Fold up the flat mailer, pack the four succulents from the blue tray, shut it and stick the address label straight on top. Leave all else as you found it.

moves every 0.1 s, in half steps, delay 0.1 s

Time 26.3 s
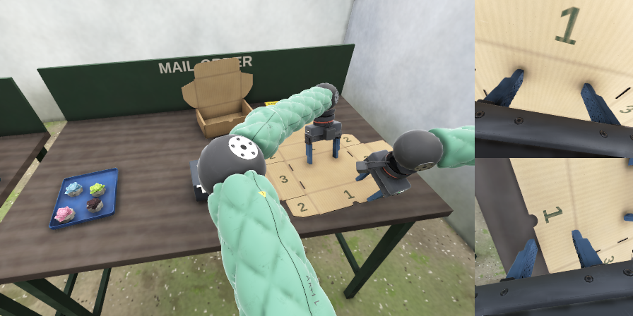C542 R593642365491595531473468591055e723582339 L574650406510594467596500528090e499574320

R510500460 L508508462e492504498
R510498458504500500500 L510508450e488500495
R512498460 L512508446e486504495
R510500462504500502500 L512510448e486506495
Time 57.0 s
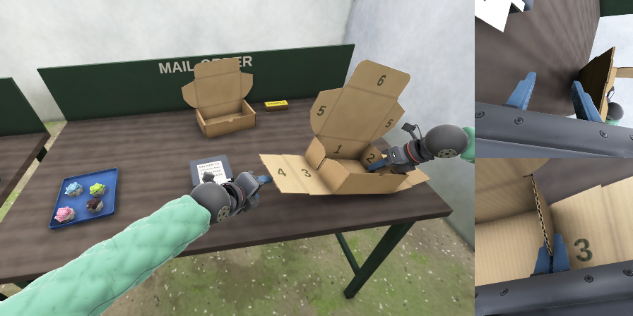C542 R610648393455581538589536528002e750602322 L520632361558551563554418517055e412580228

hold
R498504500500500500500
hold
hold
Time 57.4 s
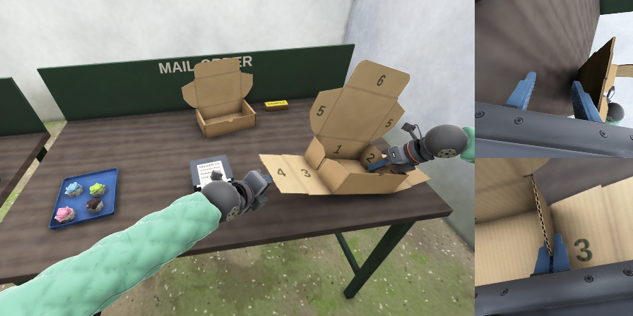C542 R610648393456581538589535528002e750602322 L523632362558551563554418517055e413578230

hold
hold
hold
L504498500
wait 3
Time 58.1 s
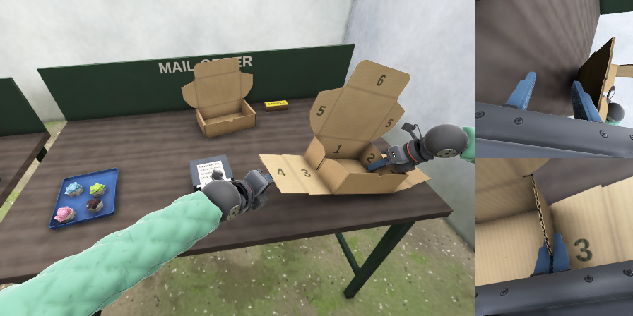C542 R610648393456581538589535528002e750602322 L523632362558551563554418517055e413578231

R498506498505500488500 L508498498
R496506498509500474500 L514498501
R494506498511500466500 L516500503
R494506498514500465500 L516500505500500498500
